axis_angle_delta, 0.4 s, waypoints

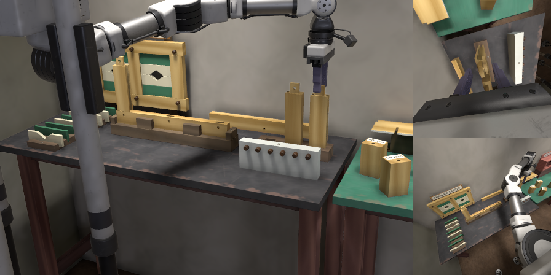R 737 -461 217, 1 0 -100, -100 0 -1, 45. Base. Camera -643 -821 630, 82 43 -37, 45 -89 -4

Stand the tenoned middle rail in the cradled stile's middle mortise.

position: 0.2 0.0 -7.1
base: 0.0 0.0 0.0
